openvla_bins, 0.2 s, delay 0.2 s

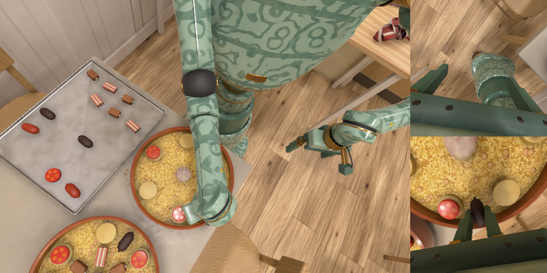R -14 208 654, -16 35 93, 89 -35 28, 22. L 324 49 714, -16 34 93, -98 -17 -11, 110. Base. Camera 1518, 15 -35 -93

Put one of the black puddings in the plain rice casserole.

127 129 133 128 128 128 47 128 128 128 128 128 128 255 128 128 128
